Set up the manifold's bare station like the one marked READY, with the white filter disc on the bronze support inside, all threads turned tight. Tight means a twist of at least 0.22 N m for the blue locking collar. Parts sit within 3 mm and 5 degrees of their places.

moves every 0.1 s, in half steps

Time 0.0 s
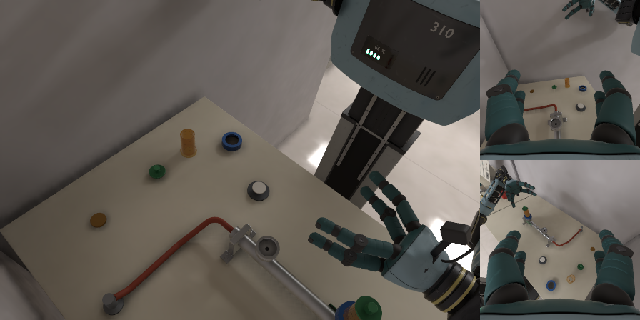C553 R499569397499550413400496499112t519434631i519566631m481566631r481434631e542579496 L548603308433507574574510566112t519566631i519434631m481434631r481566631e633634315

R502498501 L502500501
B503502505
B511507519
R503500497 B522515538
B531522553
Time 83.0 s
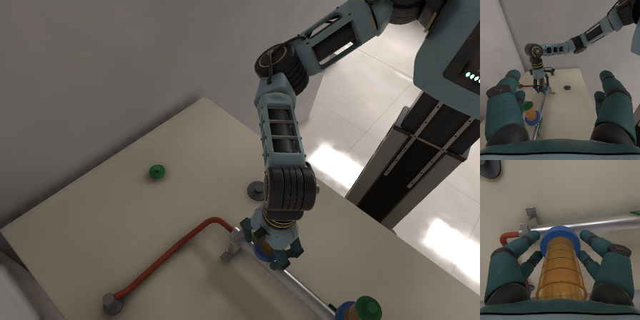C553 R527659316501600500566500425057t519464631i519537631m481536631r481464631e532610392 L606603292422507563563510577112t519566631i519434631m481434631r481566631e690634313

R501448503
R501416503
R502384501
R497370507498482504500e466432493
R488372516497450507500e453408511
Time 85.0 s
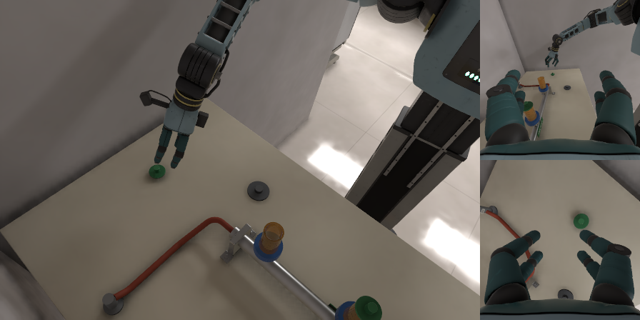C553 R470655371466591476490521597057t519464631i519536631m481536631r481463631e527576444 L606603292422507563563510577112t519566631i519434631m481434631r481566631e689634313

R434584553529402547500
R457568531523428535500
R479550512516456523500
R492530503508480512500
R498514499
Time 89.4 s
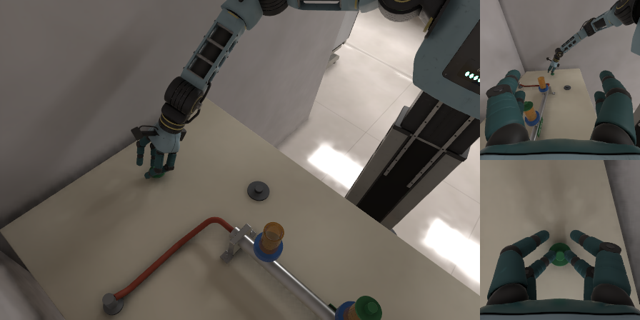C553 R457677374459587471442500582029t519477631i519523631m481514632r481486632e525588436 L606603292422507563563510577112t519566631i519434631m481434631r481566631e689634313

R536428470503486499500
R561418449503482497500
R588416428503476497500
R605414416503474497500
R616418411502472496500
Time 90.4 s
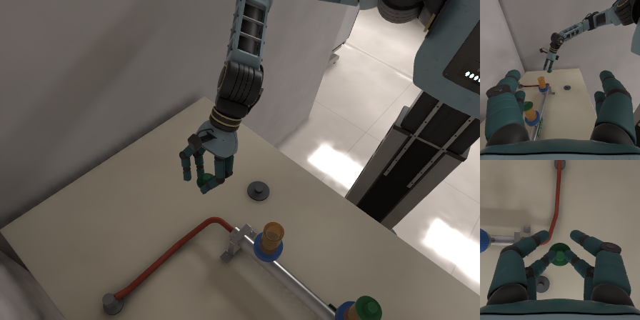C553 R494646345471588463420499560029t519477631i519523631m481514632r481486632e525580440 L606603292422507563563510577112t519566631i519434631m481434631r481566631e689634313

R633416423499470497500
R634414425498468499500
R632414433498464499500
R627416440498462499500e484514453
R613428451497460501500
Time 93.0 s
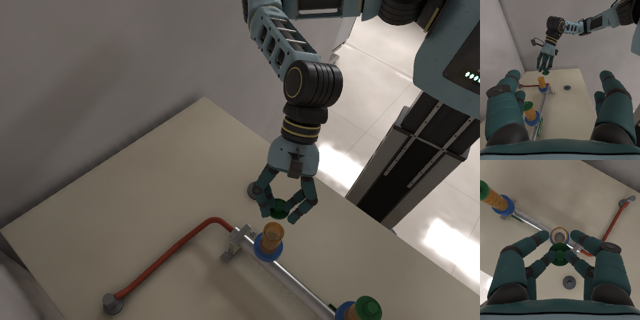C553 R528629320489587452402500521029t519477631i519523631m481514632r481486632e521588423 L606603292422507563563510577112t519566631i519434631m481434631r481566631e689634313

R490510440
R494514455
R497512474
R501508489
hold
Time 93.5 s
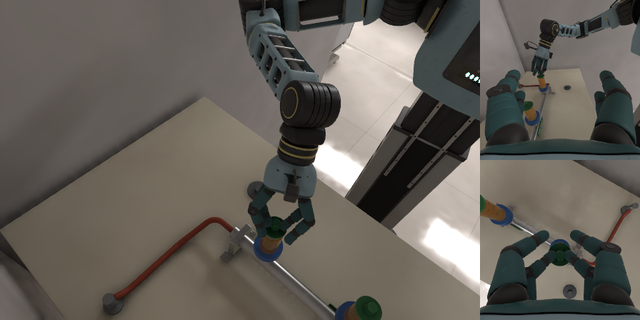C553 R527631312489587452402500521029t519477631i519523631m481514632r481486632e521592415 L606603292422507563563510577112t519566631i519434631m481434631r481566631e689634313

hold
hold
hold
R502502501
R501504503
R501508503
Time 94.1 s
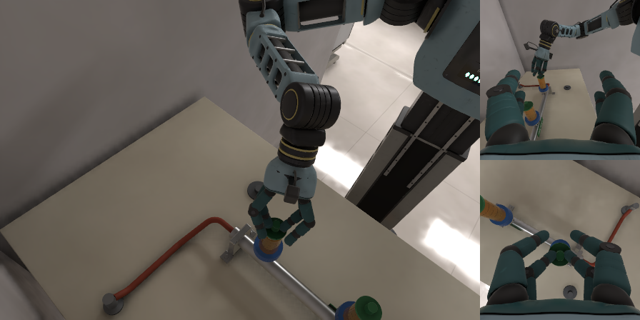C553 R527632312489587452402500521029t519477631i519523631m481514632r481486632e521592414 L606603292422507563563510577112t519566631i519434631m481434631r481566631e689634313

R501510503
R502512501
R502512501
R502512501
R501512503
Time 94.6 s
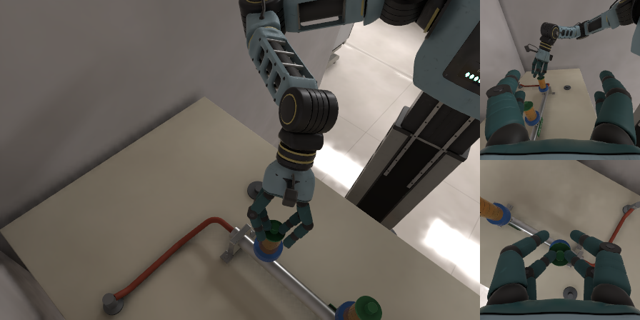C553 R527634312489587451402500521029t519477631i519523631m481514632r481486632e521593415 L606603292422507563563510577112t519566631i519434631m481434631r481566631e689634313

R501510503
hold
R502498501
hold
hold
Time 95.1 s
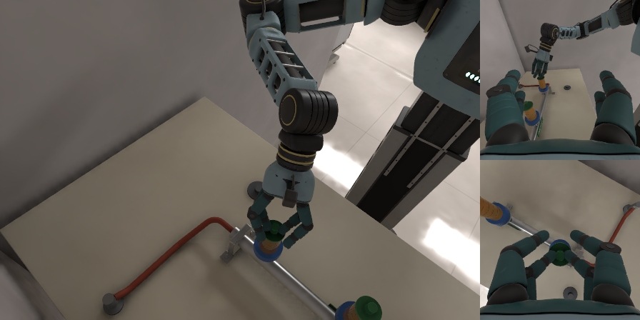C553 R527635312489587452402500521029t519477631i519523631m481514632r481486632e521593414 L606603292422507563563510577112t519566631i519434631m481434631r481566631e689634313

hold
hold
hold
R501498503m500496499r500504499
Rm500499500r500499500
Rt500498500i500502500m500502500r500498500
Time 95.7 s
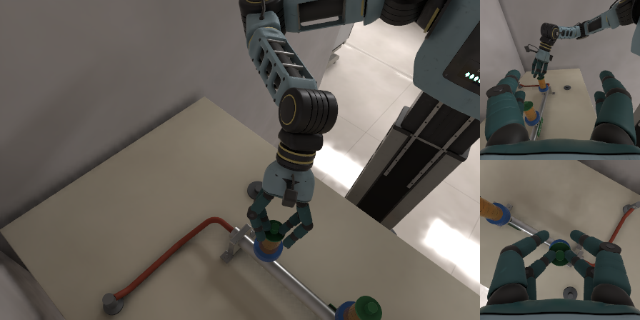C553 R527635312489587452402500521030t519477631i519523631m481515633r481485632e521593415 L606603292422507563563510577112t519566631i519434631m481434631r481566631e689634313

Rt500495500i500505500m500504500r500496500
Rt500495500i500505500m500512499r500489499
Rt500499500i500502500m500512499r500489499
Rm500508499r500492499
Ri500499500
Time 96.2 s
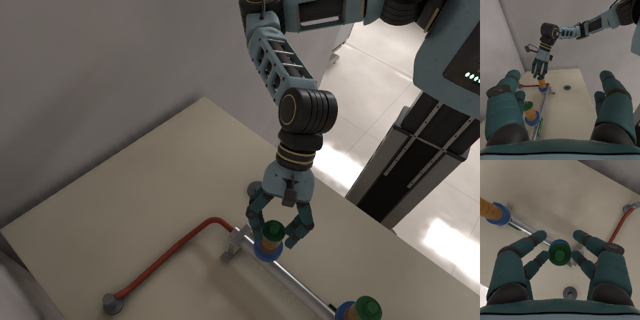C553 R527635312489587452402500521037t519474631i519526631m481526632r481474631e521593415 L606603292422507563563510577112t519566631i519434631m481434631r481566631e689634313

Rr500499500
hold
R504496502
R503492503
R506480511
R507462523
R506442545
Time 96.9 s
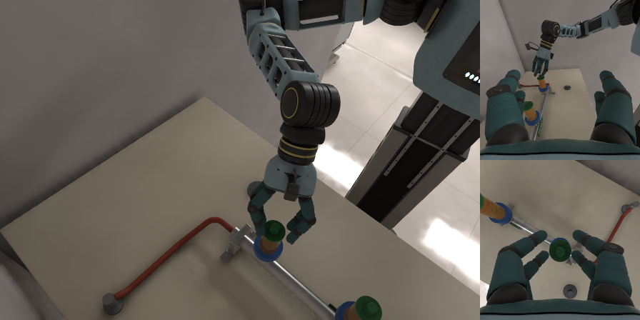C553 R527631314489587451402500521036t519474631i519526631m481526632r481474631e521592416 L606603292422507563563510577112t519566631i519434631m481434631r481566631e689634313

R501424569
R494416594
R485418614
R482430615
R483442603
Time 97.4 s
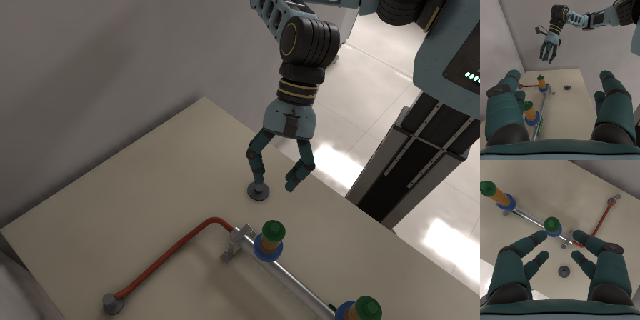C553 R525617333489586451402500522036t519474631i519526631m481527632r481474631e522580433 L606603292422507563563510577112t519566631i519434631m481434631r481566631e689634313

R489458576
R493472548
R497484525
hold
R501496507
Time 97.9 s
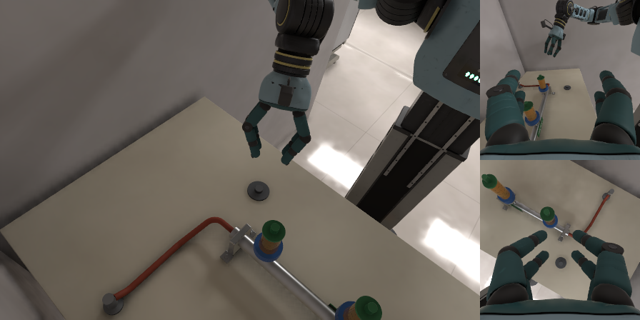C553 R523612340489587451402500521036t519474631i519526631m481527632r481474631e526573443 L606603292422507563563510577112t519566631i519434631m481434631r481566631e689634312

hold
hold
hold
hold
hold
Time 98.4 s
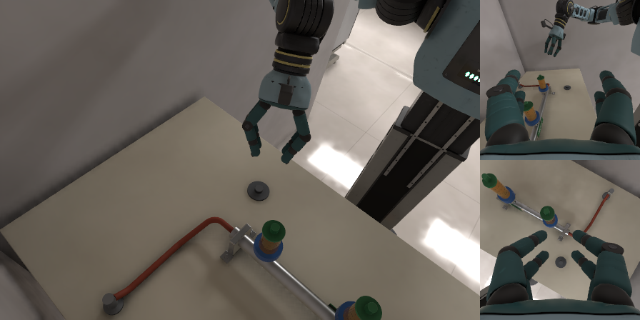C553 R523612341489587451402500521036t519474631i519526631m481527632r481474631e526573444 L606603292422507563563510577112t519566631i519434631m481434631r481566631e689634312

hold
hold
hold
hold
hold
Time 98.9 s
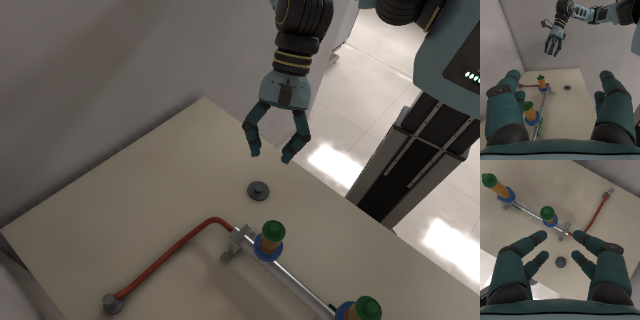C553 R523612341489587452402500521036t519474631i519526631m481527632r481474631e526573444 L606603292422507563563510577112t519566631i519434631m481434631r481566631e689634312

done
